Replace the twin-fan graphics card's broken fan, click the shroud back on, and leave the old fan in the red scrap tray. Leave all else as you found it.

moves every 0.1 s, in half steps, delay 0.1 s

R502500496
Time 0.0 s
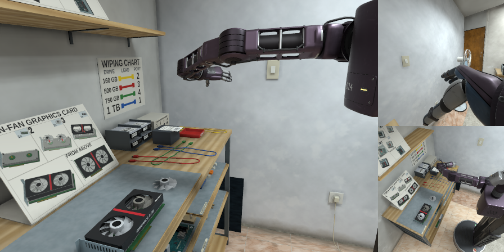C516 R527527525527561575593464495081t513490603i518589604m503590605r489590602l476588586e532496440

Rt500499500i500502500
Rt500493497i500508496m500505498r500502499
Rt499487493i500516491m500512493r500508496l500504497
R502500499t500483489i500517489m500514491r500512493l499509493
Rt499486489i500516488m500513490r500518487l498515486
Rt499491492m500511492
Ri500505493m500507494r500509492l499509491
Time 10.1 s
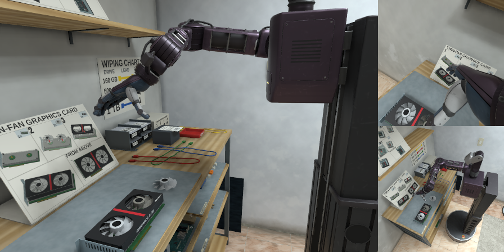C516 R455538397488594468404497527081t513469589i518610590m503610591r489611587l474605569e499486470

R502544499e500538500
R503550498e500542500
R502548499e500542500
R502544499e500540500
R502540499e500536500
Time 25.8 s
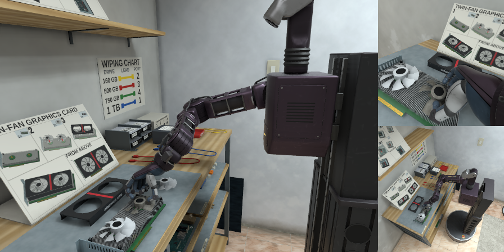C516 R460600403488589455403500525028t513510592i513565591m505537562r492534556l482533550e503554483

Rt500501499
hold
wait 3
Rt501505500i500495501
hold
hold
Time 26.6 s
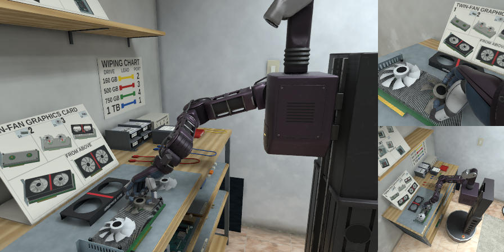C516 R460602403488589455403500525024t513514591i513564592m505537562r492534556l482533551e503555482

Ri501495500
Rt500501500i501494500
Rt499499500i500499499
Rt500502499i501496498m500500499r500500499l500500499
Rt500507498i501491496m500500497r500500497l500500498
Rt501511497i502487495l501500498
Ri502488495m500500497l501500498
Rt501512496i502486494m500500497r500500498l501501498
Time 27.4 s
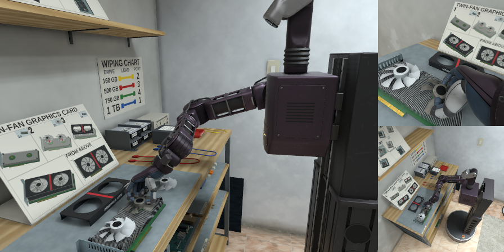C516 R460602403488589455403500525018t513517590i514559591m505537560r492534553l482533549e503555482

Rr500500498
Rm500500497r500500498l500500498
Ri503485494r500500498l500500498
hold
Rm500500498r500500498l500500498
R501498497
R501494497
R502488496t501512496m500501498r500501499l500501499e496482500
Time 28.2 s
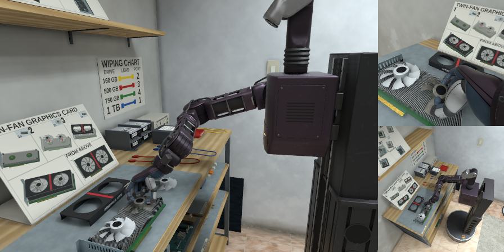C516 R460602403488589455403500525018t514518591i515559592m505537555r492534549l482533545e503555482

R502480496
R502476499
R500472500r499501499l500501499
R500470500
R502472499
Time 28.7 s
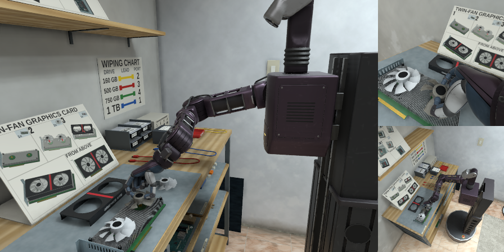C516 R460596402488589455403500525018t514518591i515559592m505538553r492535548l482534544e502551482

R502480499
R502488499
hold
hold
hold
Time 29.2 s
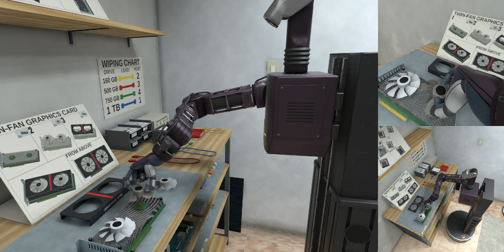C516 R460592403488589455403500525018t514518591i515559592m505538553r491535547l482535543e502549483

R511496533500508500500e502474525
R520492570500516500500e506446555
R526486602500522500500e512418572
R529486614500524500500e518412574
R529486618502526499500e528408572
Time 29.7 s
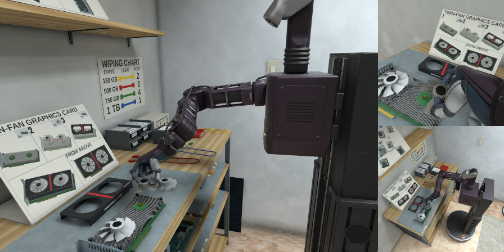C516 R463590414484588456406500534018t514518591i515559592m505538553r491535547l482535543e503541491

R528488617502526499500e535422568
R528488617502526499500e545446576
R528488617500526500500e556472585
R530488620502526499500e565482589
R529488618502526499500e571486583
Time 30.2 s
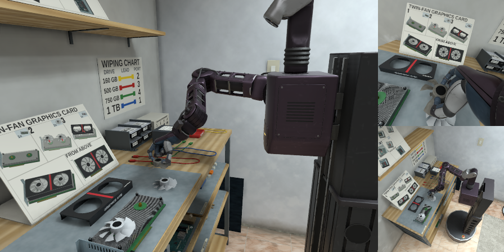C516 R469587443475588461415500553018t514518591i515559592m505538553r491535547l482535543e512526510

R528488617502526499500e579484580
R527488615500526500500e585490572
R528488617500526500500e594492571
R530488616502526499500e597496564
R530490616502526499500e602500557
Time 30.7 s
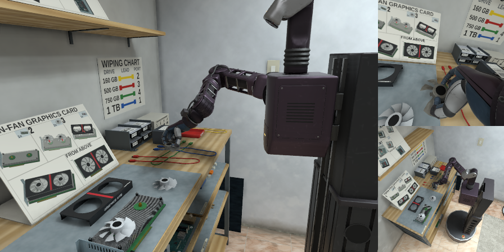C516 R476583473467588467429500570018t514518591i515559592m505538553r491535547l482535543e532524530

R530490616502526499500e607506551
R532490615500526500500e608510541
R532490615500528500500e609522535
R532492615502528499500e604524527
R530494616502528499500e599522518
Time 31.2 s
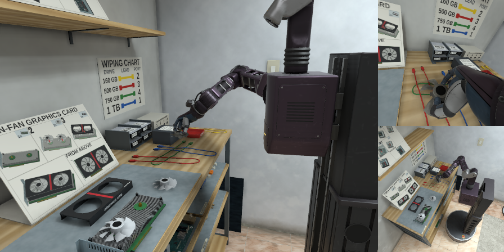C516 R483580503461588475446500584018t514518591i515559592m505538553r491535547l482535543e558527542

R530494616503528501500e589520510
R530496616501528502500e583522505
R532500615500528500500
R532502615500528500500
R530504616502530499500
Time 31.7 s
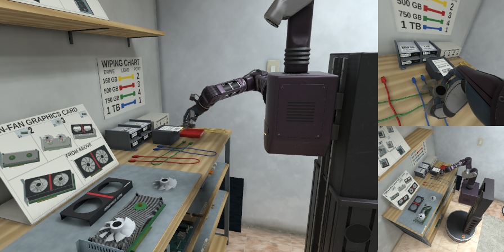C516 R491579532456588484467500595018t514518591i515559592m505538553r491535547l482535543e579532544

R527508615502530499500
R523512613503530501500
R522518614503530501500
R518526611502532499500
R515532606500532500500
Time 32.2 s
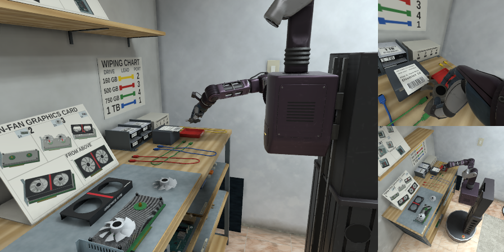C516 R497581562454589496492500600018t514518591i515559592m505538553r491535547l482535543e587535543

R508534592501528502500t502512496r500501499
R503534576503524501500
R500530557502518499500
R496522538502512499500
R497514518
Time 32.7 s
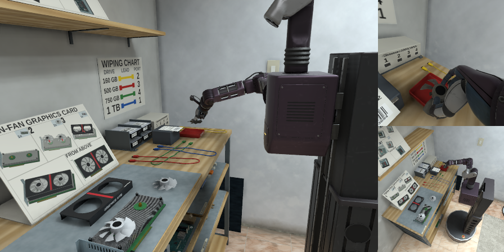C516 R499589584454589506514500599018t515518591i515558592m505538553r491536547l482535543e581534544

hold
hold
hold
hold
hold
hold
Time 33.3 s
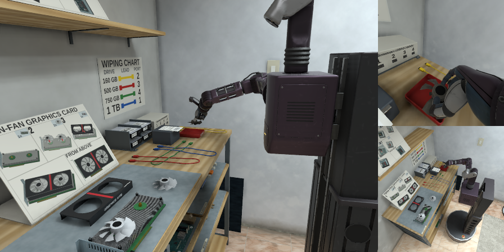C516 R499590587455589508516500599018t515517591i515558592m505538553r491536547l482535543e579534544

R498500497
hold
R498500497
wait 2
R490520518
R483538537
R480556543t499513495i501487494
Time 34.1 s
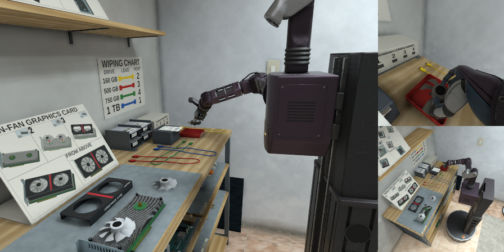C516 R498592589455589508516500599018t515517591i515558592m505538553r491536547l482535543e577534544

R483564537
R490564522
R496554509501502502500
R501540502
R502528499
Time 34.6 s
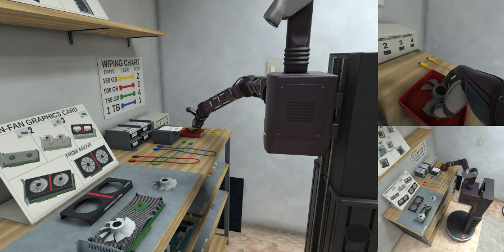C516 R495607596454589508517500599018t515518591i514558592m505538553r491536547l482535543e566538543

R502516499500500500500
hold
hold
hold
Rt500507498i501493498
Rt499500500i500499500
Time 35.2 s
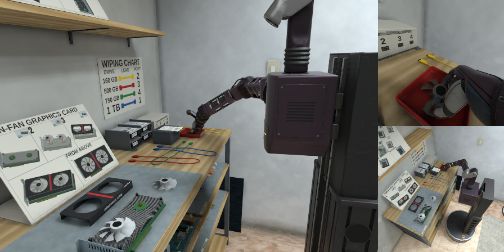C516 R495609596454589508517500599018t515518591i514558592m505538553r491536547l482535543e564539543

Rt500498500i500502500
Rt500495500i500504500
Rt500491500i499509499m500499502r500500501l500500501
Rt498492499i499509499m500500505r500497503l500500503
Rt498498499i499505499m500500505r500498505l500499503
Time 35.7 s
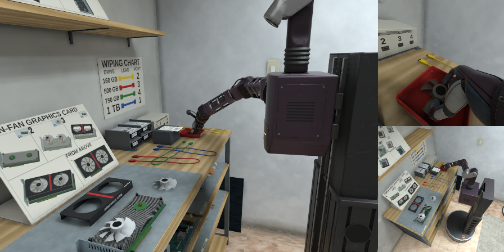C516 R495609596454589508517500599028t515511592i513565592m505537554r491536547l482535543e564539543

Rt499501499m500500505r500499503l501498505
R501486497m500500504r500500502l500499503
R501460497m500499504r500501503
R507434484l500500501
R515418464r500501503
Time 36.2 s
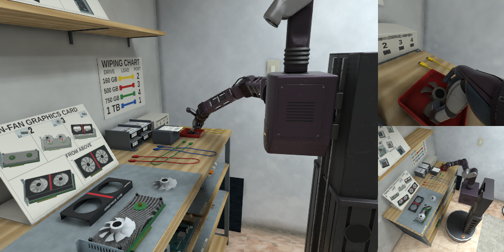C516 R495604596454589508517500599029t513511591i513568591m505537561r492534553l481534548e566538543

R523418438500496500500m500500501r500500502l501500501
R522426418500488500500
R513438404501480502500
R502450395498474501500r500499501l500499501
R493460391498472501500
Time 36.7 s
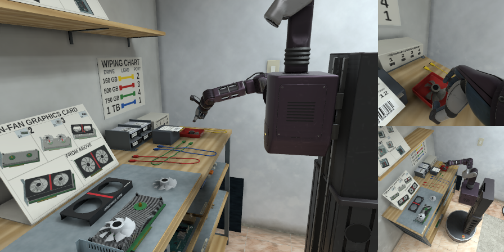C516 R499586578453588504508499600029t513511591i513568591m505537562r492534555l482534549e582535544

R484468387500470500500
R478476386500468500500
R475484386499468498500
R473488385499468498500
R470492384499470498500
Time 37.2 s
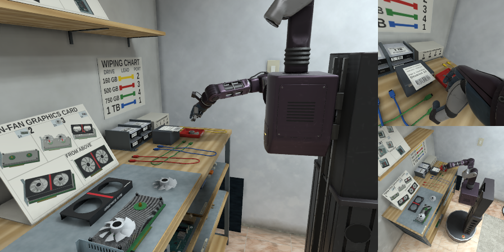C516 R495579551454588492483499598029t513511591i513568591m505537562r492534556l482533550e586535543

R468496385500470500500
R468500385498470501500
R468502385500470500500
R468504385500472500500
R468506385499472498500
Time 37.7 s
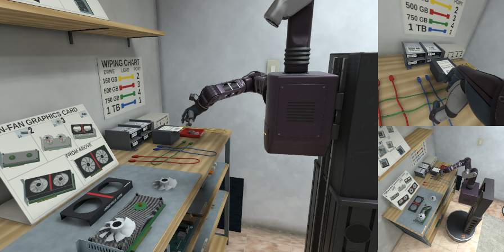C516 R487578522457588481459499591029t513511591i513568591m505537562r492534556l482533550e575534544

R470510384499472498500
R471512386500472500500
R473514385500472500500
R475516386500474500500
R478520386500474500500
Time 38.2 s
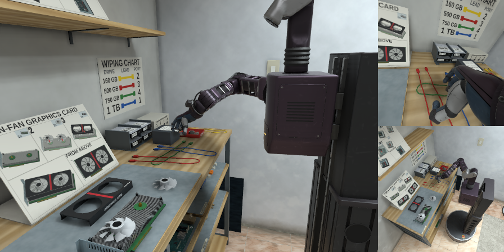C516 R480580494463589472438499579029t513511591i513568591m505537562r492534556l482533550e555534541

R481526387500474500500
R485530386500474500500
R489536391500476500500
R492542397499476498500
R495544406499478498500e416450437
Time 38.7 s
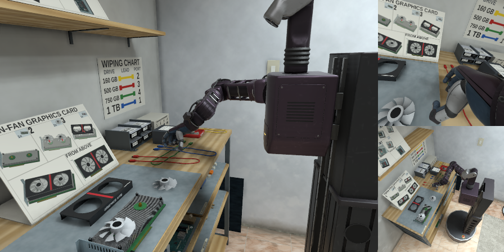C516 R477587466471589465423499564029t513511591i513568591m505537562r492534556l482533550e533540531

R499542420498482501500e423434437
R500534439501488502500e445460450
R502530454500490500500e471508469
R502520473e484510482
R501510487
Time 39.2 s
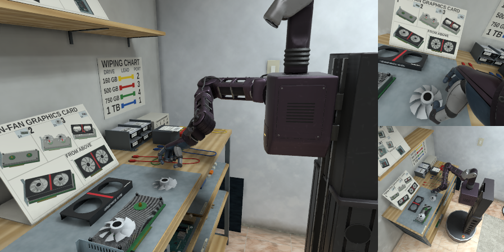C516 R476596450475589461416500553029t513511591i513568591m505537562r492534556l482533550e517535517

hold
R501502497
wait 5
R503502498
hold
hold
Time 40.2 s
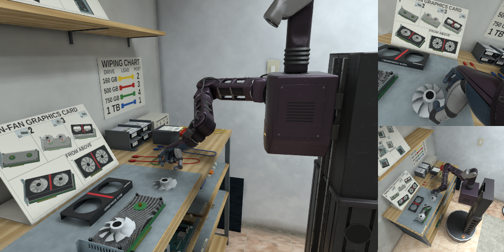C516 R476597449475589461415500553029t513511591i513568591m505537562r492534556l482533550e516536516

hold
R494522490t500502500i500498500
R487542482t500505499i501495499m500500498r500500498l501500499
R485552479t500502500i500498500m501500500r500500499l501500500
R487546480t500499500i500501500m500500501
R492536484m500500501r500500501e489518483
